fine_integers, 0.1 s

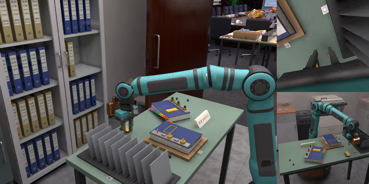R 593 413 68, -1 0 -100, -8 100 0, 35. Base. Camera -248 1011 695, 72 -58 -38, -62 -78 0
59293,41259,6795,1267,-31285,25,3473,0,0,0

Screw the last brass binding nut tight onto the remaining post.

62029,42959,6190,4670,-31036,-23,3473,1,-8,-1
